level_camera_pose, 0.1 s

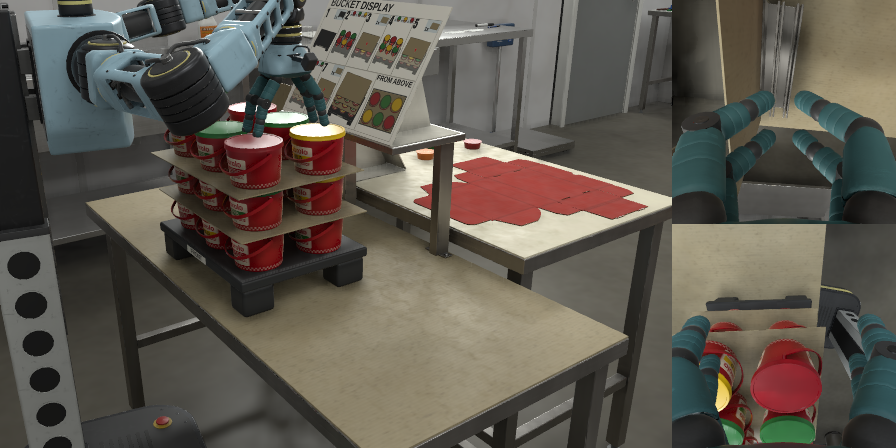R -87 285 1197, -1 100 0, -83 0 -56, 112, tips 18 -66 131, 19 66 132, -19 66 131, -19 -66 131. L -162 325 1961, 0 100 -1, -75 0 -66, 15, tips 19 16 131, 19 -15 131, -19 -15 131, -19 16 131. Base. Camera 675, 0 37 93, 100 1 0
R478571549499600500417500444112t500500500i500500500m500500500r500500500 L459581740500600499425500434015t500500500i500500500m500500500r500500500 B500500500

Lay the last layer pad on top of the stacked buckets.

Rt501501501m500499500 Li500499500 B502503494
